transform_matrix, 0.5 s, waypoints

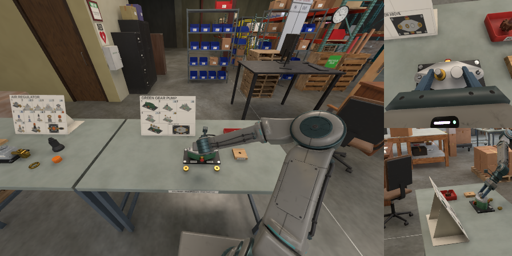R 565 155 89, 68 5 -73, 8 -100 0, 68. Camera 11 159 650, 80 8 -60, 10 -99 0
matrix: 0.731 0.083 0.677 0.565 0.063 -0.997 0.054 0.155 0.679 0.003 -0.734 0.089; gripper: 0.068

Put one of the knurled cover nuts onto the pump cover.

matrix: 0.731 0.083 0.677 0.564 0.063 -0.997 0.055 0.155 0.680 0.003 -0.734 0.090; gripper: 0.084
